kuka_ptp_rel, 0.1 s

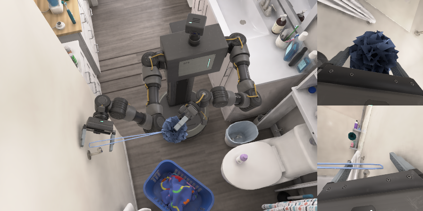R joints 86 6 43 112 34 -99 75, 550 -586 1539, 96 -21 18, -27 -84 48, 110. L joints 91 -7 -54 93 -36 -43 17, 541 -250 1481, 56 -83 2, 21 16 96, 106. Torso joints 833. Camera 855 -357 2559, -38 6 -92, 23 97 -4

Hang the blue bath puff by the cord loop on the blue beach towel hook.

R: PTP_REL {A1 -1.70, A2 1.09, A3 -2.23, A4 -0.24, A5 -0.50, A6 -0.59, A7 2.28}
L: PTP_REL {A1 0.04, A2 -0.03, A3 0.01, A4 0.06, A5 -0.07, A6 -0.11, A7 0.06}
L: GRIP(97.0)
